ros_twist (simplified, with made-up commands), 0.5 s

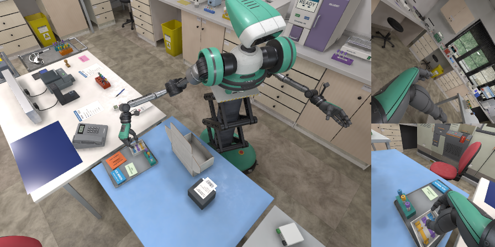R 151 -679 76, 24 34 -91, 76 -64 -4, 14, tips 15 26 124, 15 67 126, 7 44 74, -10 40 66, -22 39 60. L 406 420 223, 90 -44 -6, -42 -89 15, 96, tips 15 12 123, 21 -106 124, 4 -106 125, -13 -107 122, -28 -104 102. Base. Camera 922 -552 1070, -64 15 -75, 26 97 -2

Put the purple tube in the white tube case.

right_twist: {linear: {x: 0.066, y: 0.087, z: 0.037}, angular: {x: 0.40, y: -0.54, z: -0.44}}
right_gripper: {position: 0.014}
right_thumb: {thumb_x: 0.000, thumb_y: 0.000, thumb_z: 0.000}
right_index: {index_x: 0.000, index_y: 0.000, index_z: 0.000}
right_middle: {middle_x: 0.000, middle_y: 0.000, middle_z: 0.000}
right_ring: {ring_x: 0.000, ring_y: 0.000, ring_z: 0.000}
right_little: {little_x: 0.000, little_y: 0.000, little_z: 0.000}
left_twist: {linear: {x: 0.000, y: 0.000, z: 0.000}, angular: {x: 0.00, y: 0.00, z: 0.00}}
left_gripper: {position: 0.096}
left_thumb: {thumb_x: 0.000, thumb_y: 0.000, thumb_z: 0.000}
left_index: {index_x: 0.000, index_y: 0.000, index_z: 0.000}
left_middle: {middle_x: 0.000, middle_y: 0.000, middle_z: 0.000}
left_ring: {ring_x: 0.000, ring_y: 0.000, ring_z: 0.000}
left_little: {little_x: 0.000, little_y: 0.000, little_z: 0.000}
cmd_vel: {linear: {x: 0.000, y: 0.000}, angular: {z: 0.000}}
